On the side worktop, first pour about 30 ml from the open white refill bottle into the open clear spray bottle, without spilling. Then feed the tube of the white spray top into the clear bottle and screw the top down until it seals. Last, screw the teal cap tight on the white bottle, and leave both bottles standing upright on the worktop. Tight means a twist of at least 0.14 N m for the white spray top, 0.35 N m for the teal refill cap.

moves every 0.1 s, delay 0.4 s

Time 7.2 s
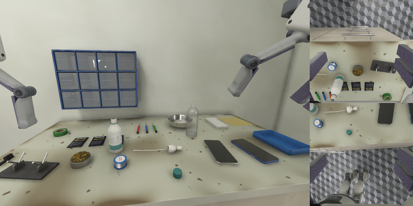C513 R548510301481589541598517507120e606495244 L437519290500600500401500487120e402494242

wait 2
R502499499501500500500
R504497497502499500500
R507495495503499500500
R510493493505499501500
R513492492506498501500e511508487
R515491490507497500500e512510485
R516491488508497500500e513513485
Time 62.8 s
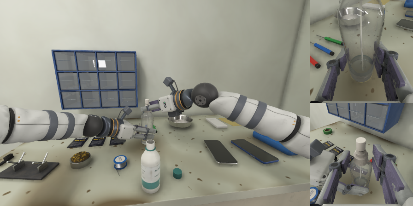C513 R495532371433537564568498573043e583532295 L492559374571536560563506422048e425518279

R503498489491502485500 L502496496509501504500
R504498489491503485500 L502496495509501503500
R504498489492503485500 L502496495509500503500
R503498489492503486500 L501497496508500503500
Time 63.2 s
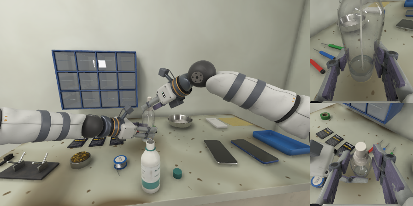C513 R496530366444558559569493572043e576523294 L493556372569532565562519424048e421519278

R503499490492504487500 L502497496508500503500
R503500491492504488500 L502498496508500503500
R503500492493503489500 L501498497507500503500
R503500492494503490500 L501498498506500502500
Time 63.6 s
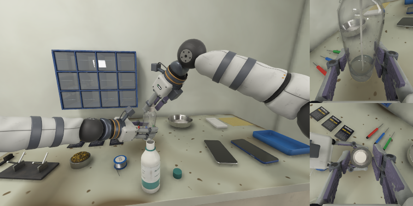C513 R498529361460575553569487571043e567514293 L493555370568527568561532427048e416524277

R502499495498493488500 L501499498504501502500
R500500498504475484500 L500500499
R500500500508462481500 L500499500500500500500
R500500500509458480500
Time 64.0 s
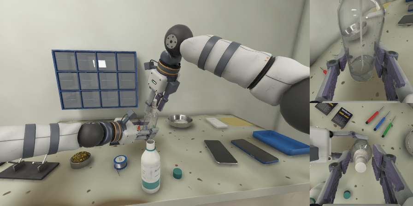C513 R499529357477586545570483569043e557509292 L494554369566523571559543432048e412529277

R500500500509458479500
R500500500509458479500
R500500500509458480500
R500500500509458480500
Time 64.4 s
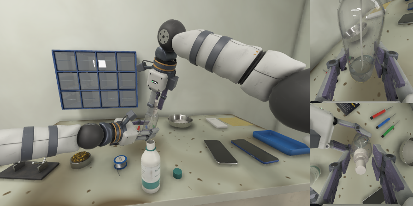C513 R499529357481588543531464588043e554509291 L494553368566522572558545432048e412529277

R500500500509458479500
R500500500509457479500
R500500500509457480500
R500500500509458480500
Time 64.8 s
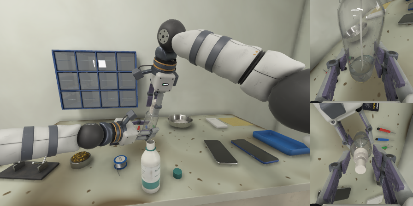C513 R499529356481588543463453580043e554509292 L494553368566522572558545432048e412529277

R500500500509458479500
R500500500509458479500
R500500500509458480500
R500500500509458480500
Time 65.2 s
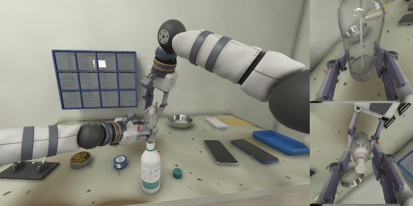C513 R499529357481588543412465532043e555509292 L494553368566522572558545432048e412529277

R500500500507467484500
R500500500504485492500
R500500500501496498500
R500500500
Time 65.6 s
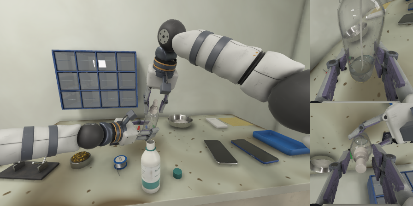C513 R499529357481588543405494469043e555509292 L494553368566522572558545432048e412529277

hold
hold
hold
hold
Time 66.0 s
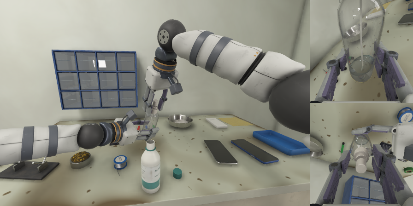C513 R499528357481588543414506449043e555509292 L494553368566522572558545432048e412529277

hold
hold
hold
hold
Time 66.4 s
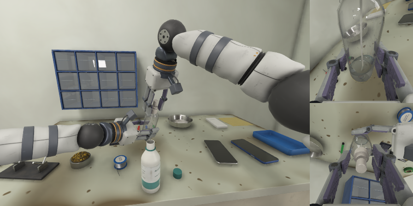C513 R499529357481588543414506449043e555509292 L494553368566522572558545432048e412529277

hold
hold
R500500500500500500479
hold
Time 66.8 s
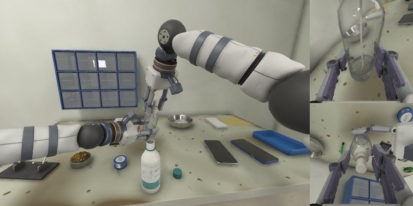C513 R499529357481588543414506449043e555509292 L494553368566522572558545432048e412529277

hold
hold
hold
hold
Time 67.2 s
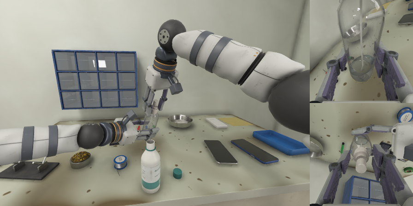C513 R499529357481588543414506449043e555509292 L494553368566522572558545432048e412529277

R500500500500501500500
R500500500497515507494
R500500500493534516500
R500500500491543521500
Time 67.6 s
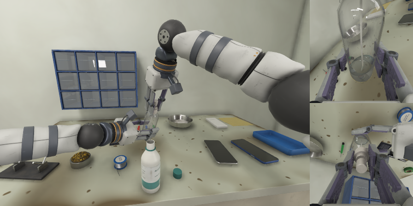C513 R499529357481588543414506449026e555509292 L494553368566522572558545432048e412529277

R500500500490546523500
R500500500490546523500
R500500500490546523500
R499500500490546522500e499503500
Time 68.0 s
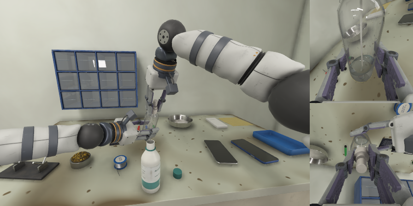C513 R499529357481588543403489480026e554509292 L494553368567522571558545432048e412529277

R499500500490545522500
R499501500490545523500
R500500499491546523500
R500500499491546523500
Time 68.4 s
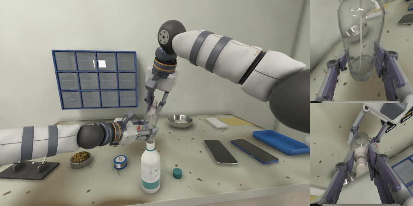C513 R499529357481588543421460547026e554509292 L494553368566522572558545432048e412529277

R499500500490546523500
R499500501490546523500
R499500501491546523500
R500500500491545522500
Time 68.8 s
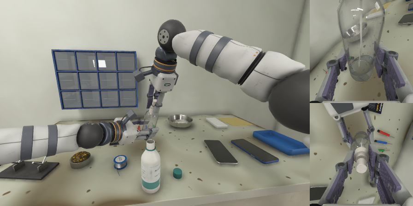C513 R499529356482588543485454588026e555509292 L494553368566522572558545432048e412529277

R500500500491546523500
R499499501491546523500
R499499501491546523500
R499500501491545522500
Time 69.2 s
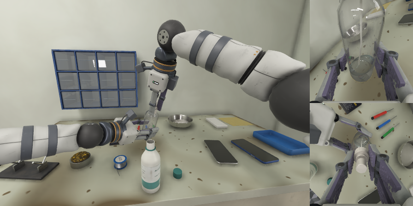C513 R499529356482588543558474578026e555509291 L494553368566522572558545432048e412529277

R500500501491546523500
R500500501491546523500
R500500501491546523500
R500500501491545522500
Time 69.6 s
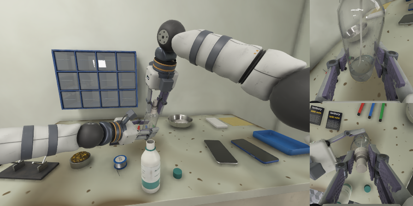C513 R499529356481589543597509523026e554508291 L494553368566522572558545432048e412528277

R500500501491546522500
R500500501491546522500e500502501
R500500501491546523500
R501500501490546523500
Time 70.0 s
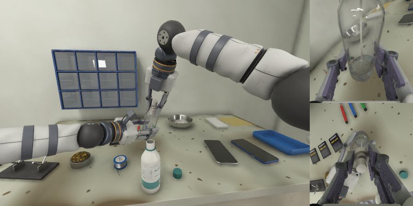C513 R499529356481588543580539455026e555508291 L494553368566522572558545432048e412528277

R501500501490545522500
R500499500492538518500
R500500500495528513500
R500500500496520510500
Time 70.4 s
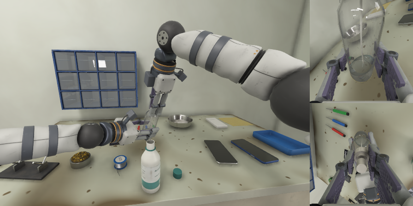C513 R499529357481588543518546413026e555508291 L494553368566522572558545432048e412529277

R501500500497516508500
R500499500498510505500
hold
hold
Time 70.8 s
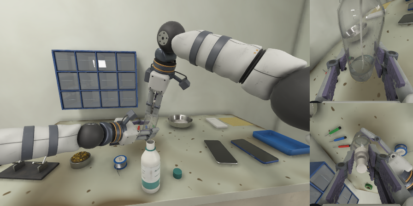C513 R499529357481588543463534414026e555508291 L494553368566522572558545432048e412529277

hold
R500500500500500500516
hold
hold
